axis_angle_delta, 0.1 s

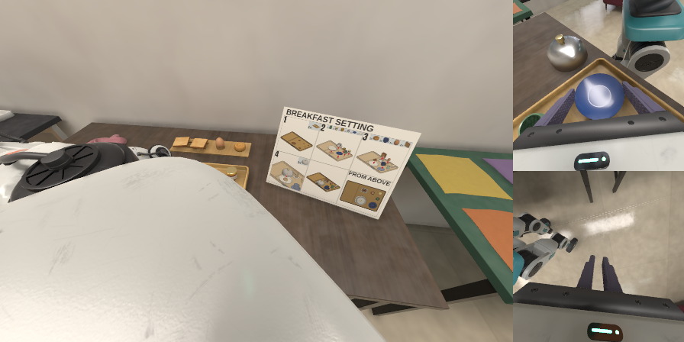R 289 -391 1009, 0 0 -100, 44 -90 0, 18. L 140 360 857, 15 -72 -68, -98 -21 0, 113. Base. Head 54 46. Camera 117 66 1368, 41 57 -72, 81 -58 0

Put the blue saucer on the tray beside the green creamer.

right position: 0.0 0.0 0.0
left position: 0.0 0.0 -0.1; gripper: 10.8
base: 0.0 0.0 0.0
